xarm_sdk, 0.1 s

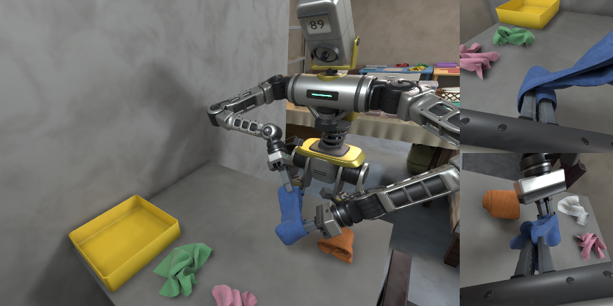R 389 38 178, 40 61 -68, 83 8 56, 7. L 470 109 104, 45 -73 -52, -89 -39 -23, 4. Base. Camera 943 330 637, -63 -63 -45, -68 73 -8
right.set_servo_cartesian([388.8, 38.1, 178.3, 140.8, -28.3, 116.7])
right.set_gripper_position(57)
left.set_servo_cartesian([470.3, 108.8, 104.5, -155.8, -55.3, -86.9])
left.set_gripper_position(31)
base.move(0.0, 0.0, 0.0)

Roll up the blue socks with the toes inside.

right.set_servo_cartesian([388.8, 38.0, 177.8, 140.8, -28.4, 116.7])
right.set_gripper_position(48)
left.set_servo_cartesian([470.5, 109.0, 104.5, -160.0, -56.5, -81.7])
left.set_gripper_position(33)
